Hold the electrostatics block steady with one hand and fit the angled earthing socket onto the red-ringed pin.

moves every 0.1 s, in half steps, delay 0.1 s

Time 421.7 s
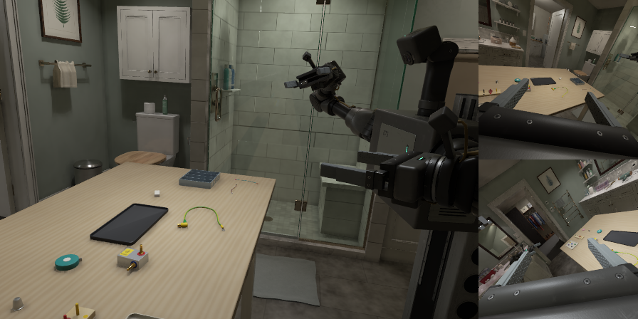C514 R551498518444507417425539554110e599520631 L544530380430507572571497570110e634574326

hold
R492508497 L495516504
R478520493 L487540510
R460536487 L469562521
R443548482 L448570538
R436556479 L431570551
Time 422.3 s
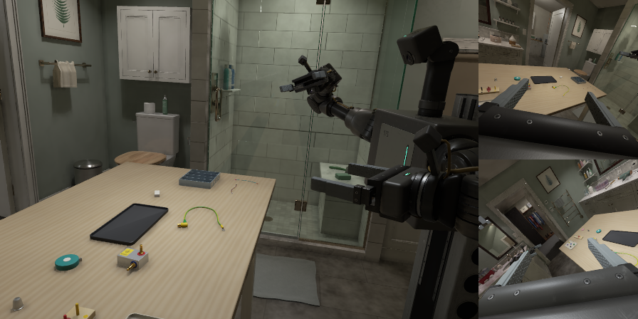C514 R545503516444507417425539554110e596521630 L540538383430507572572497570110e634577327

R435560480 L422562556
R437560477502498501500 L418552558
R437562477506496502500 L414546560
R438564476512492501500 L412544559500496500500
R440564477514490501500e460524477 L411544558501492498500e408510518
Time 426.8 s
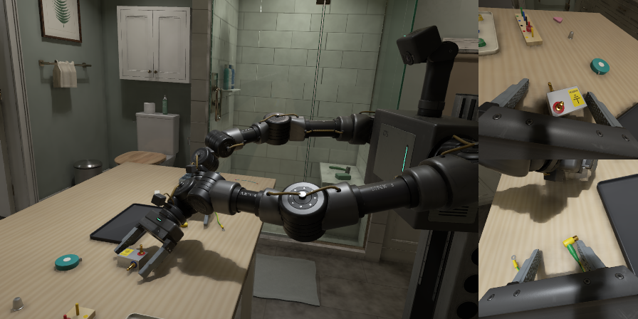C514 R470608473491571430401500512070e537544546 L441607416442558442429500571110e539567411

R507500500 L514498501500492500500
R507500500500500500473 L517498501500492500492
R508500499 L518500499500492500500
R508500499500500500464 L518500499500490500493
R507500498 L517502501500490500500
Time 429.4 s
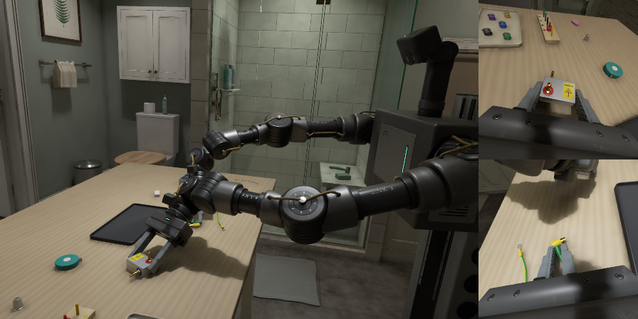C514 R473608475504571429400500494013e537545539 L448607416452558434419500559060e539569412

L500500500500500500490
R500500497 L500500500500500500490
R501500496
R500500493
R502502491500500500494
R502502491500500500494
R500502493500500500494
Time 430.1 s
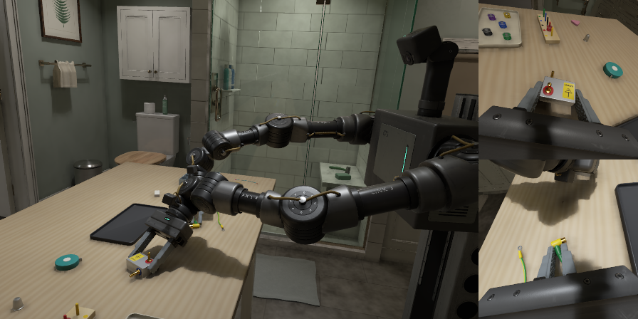C514 R473608474504571429400500494011e537545538 L448607416452558434419500559060e539569412

R501502496500500500495
R500502497500500500495
hold
hold
hold
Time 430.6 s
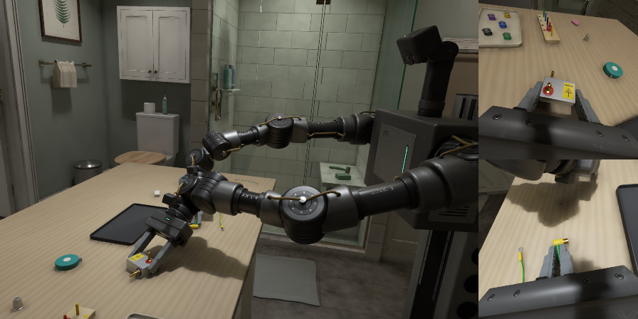C514 R473608473504570429400500494008e537545537 L448607416452558434419500559060e539569412

hold
R500502500500500500510
R500500500500500500504
hold
R501500498
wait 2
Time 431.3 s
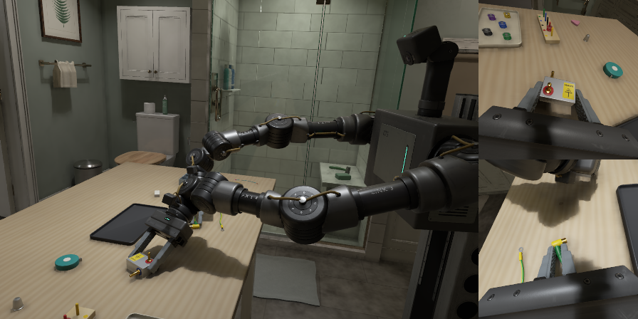C514 R473608473504570429400500494013e537545537 L448607416452558434419500559060e539569412

R500500497
R501500496
R500500493
R500500493
R500502493
R500502493
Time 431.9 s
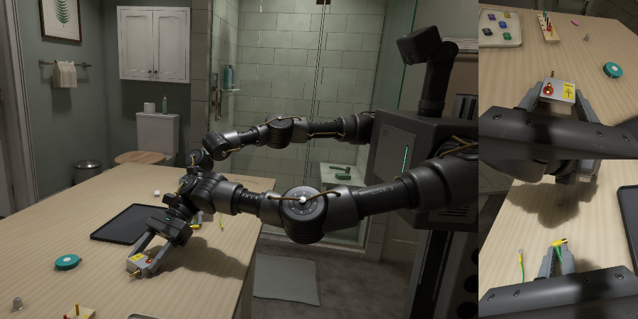C514 R473608472504570429400500494012e537545536 L448607416452558434419500559060e539569412

R500502493500500500488
R500502493
hold
hold
hold
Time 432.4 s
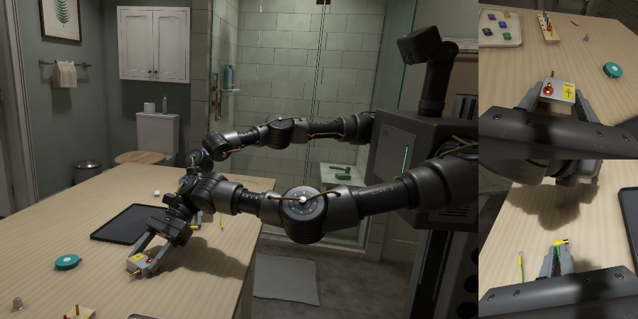C514 R473608470504570429400500494009e537545535 L449607416452558434419500559060e539569412

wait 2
R501488498501500498500 L503486502
R504472501501502496500 L507470508
R510450507499502484500 L517452523499508504500
R516438515501504473500 L530444540496518509500
R521432516499504464500 L540446553495528514500
R524432515501506463500e503478472 L544452558494534515500
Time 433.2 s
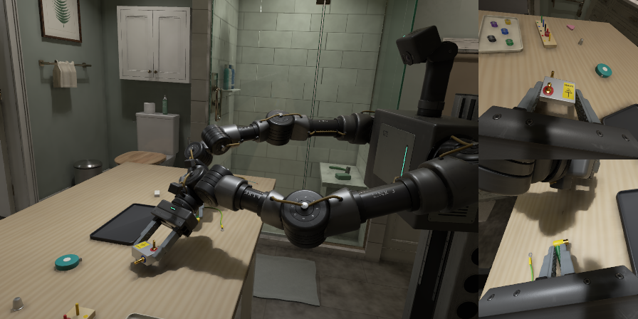C514 R475601472510570429401509495009e537541534 L451600420447556436422498563060e540571409

R527434518499506462500e501484478 L547458564492536517500
R528434519499506462500 L548462566492536517500
R531436519499506462500 L551468569492536517500
R531436519501506463500 L549470568494536515500
R534438518500506460500 L551472572492536517500
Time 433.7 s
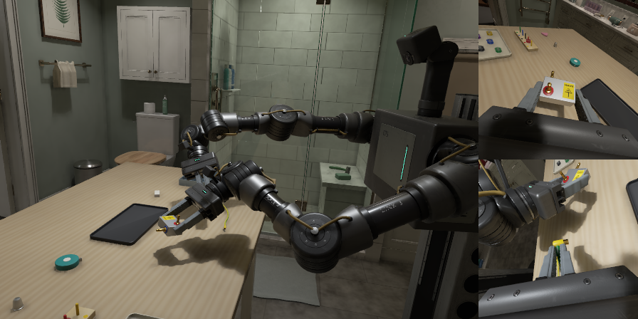C514 R481584476527564428408540501009e538536531 L463590435423544453445493583060e545580400

R534438518500504460500 L551474572492536517500
R537438518499504462500e499472527 L553476573494536515500
R538438516499506462500e499466537 L553476573494538515500
R543440513499506462500e502462550 L553476573494538515500
R547444508499506462500e502468544 L554476574492538517500
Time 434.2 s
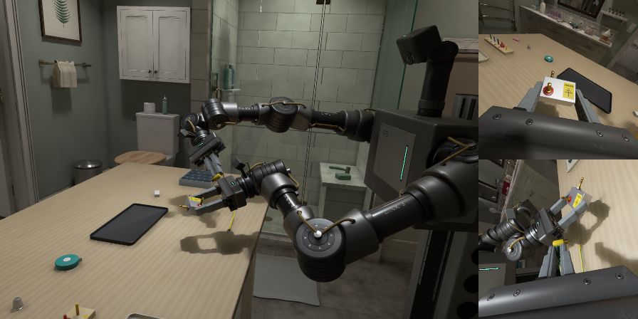C514 R489569480543552426427568505009e538529536 L475583452407530477474492596060e545580396

R551452499499506462500 L556480575492536517500
R555468487499506464500 L557480574494536515500
R549490475499502474500 L552484570495534514500
R540508470501500486500 L549486565495532514500
R525518471 L538488549496522509500
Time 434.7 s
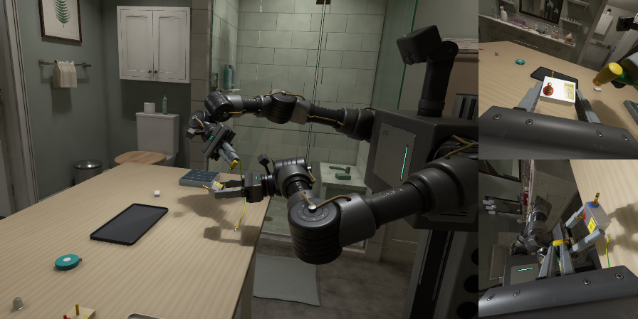C514 R502560478553537424450586508009e538524545 L489578470401516506505496600060e541567395

R514518478 L529492535498512503500
L517498518499504502500
hold
R500500500500502500500 L502496501
hold
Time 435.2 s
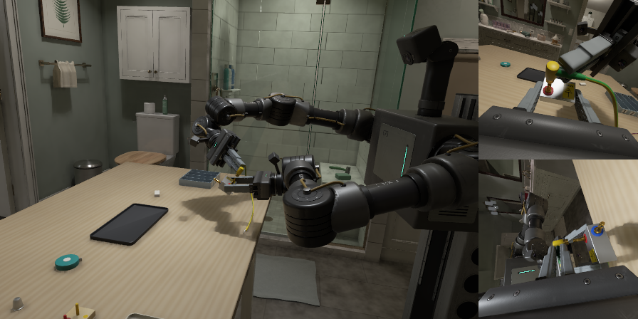C514 R505563474554536424452587508009e538526545 L495577478402512515515499599060e539562399

hold
hold
hold
hold
hold
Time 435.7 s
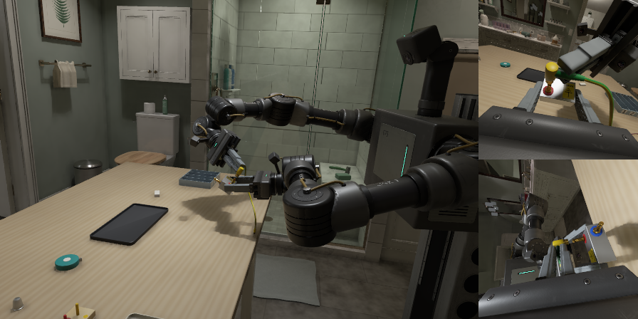C514 R505563474553536424452588508009e538526546 L495577478402512515515499599060e539563399

hold
hold
hold
hold
hold
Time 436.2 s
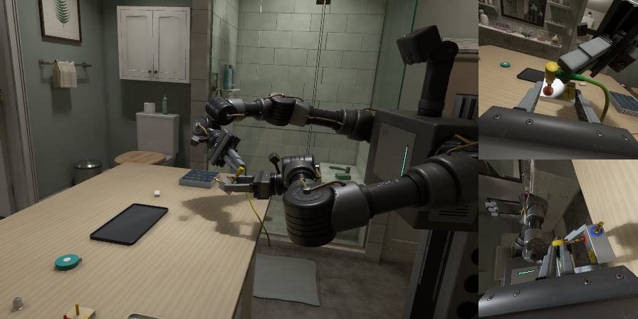C514 R505563474553536424452588508009e538526546 L495576478402512515515499599060e539563399

hold
hold
hold
hold
hold
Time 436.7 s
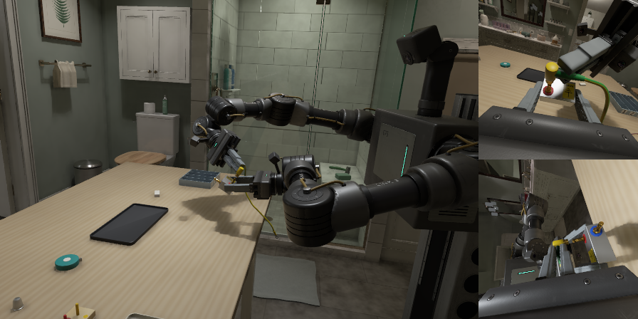C514 R505563474553536424452588508009e538526546 L495576478402512515515499599060e539563399

R499502502
R498506503498498499500
R498508503
R497506500
R498504499
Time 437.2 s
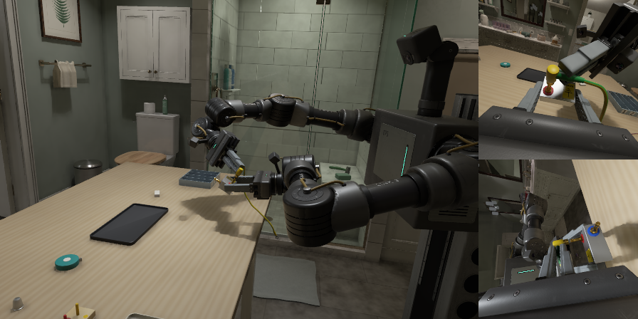C514 R504564475554536424453588507009e538527545 L495576478402512515515499599060e539563399

R498506499
R497508500
R497508500
hold
hold
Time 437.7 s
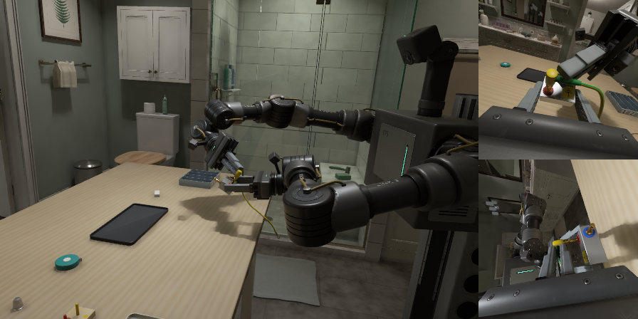C514 R504565475554536424453588507009e538528544 L495577478402512515515499599060e539563399

hold
hold
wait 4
R500504500
R497510500503502500500
R494514501
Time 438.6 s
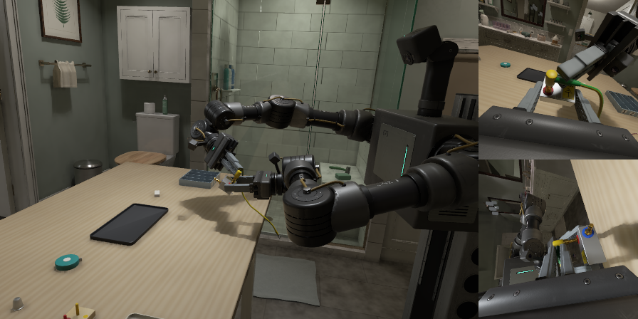C514 R504566475554536424453588507009e538528544 L495577478402512515515499599060e539563399

R492516501
R492518501
R492518501
R492520501504502501500
R490522503506504502500
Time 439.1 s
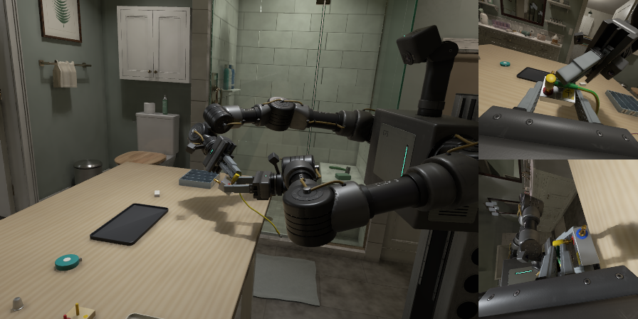C514 R502568475554535424453588508009e537530542 L495577478402512516515499599060e539562399

R489524502e501510486
R489524502506504502500 Le501498498
R492520501
R493516502
R499506502503502502500
